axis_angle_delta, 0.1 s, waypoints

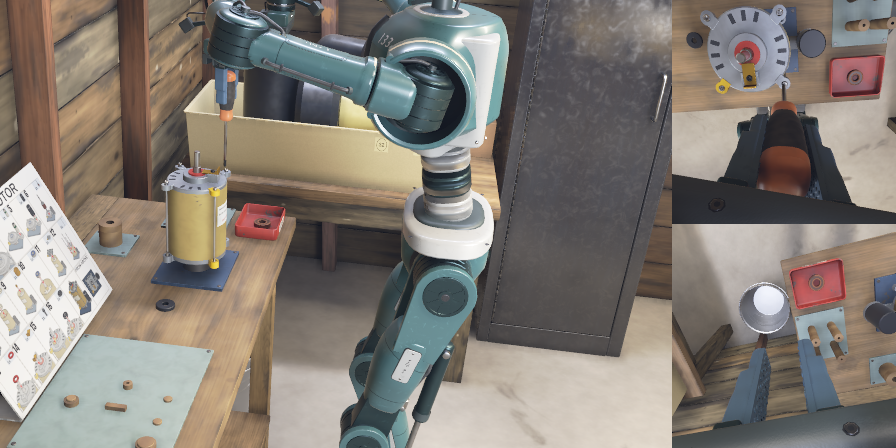R 373 -311 384, 0 -1 -100, 0 100 -1, 25. L 434 -50 378, 0 0 -100, -29 -96 0, 29. Base. Camera 61 1607 921, 7 -90 -43, -99 -11 7

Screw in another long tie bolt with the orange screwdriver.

right position: 0.0 0.0 0.0
left position: 0.0 0.0 0.0; rotation: -0.01 0.01 1.00 42.3; gripper: 0.1
base: 0.0 0.0 0.0
